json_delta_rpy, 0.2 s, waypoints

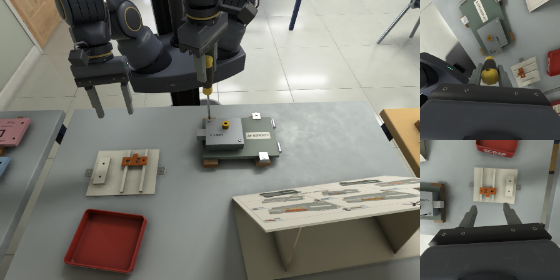R 430 -246 162, 38 -4 -93, -12 -99 0, 60. L 446 -16 239, 1 2 -100, 68 -74 -1, 33. Base. Camera 870 -126 582, -56 15 -82, 28 96 -2

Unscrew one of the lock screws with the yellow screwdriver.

{"right": {"position": {"x": 0.0, "y": 0.2, "z": 0.0}}, "left": {"position": {"x": -0.7, "y": 1.2, "z": 0.3}, "rotation": {"roll": -0.2, "pitch": 0.1, "yaw": -31.3}, "grip": 0.21}, "base": {"forward": 0.9, "left": -0.7, "turn_left": 0.0}}
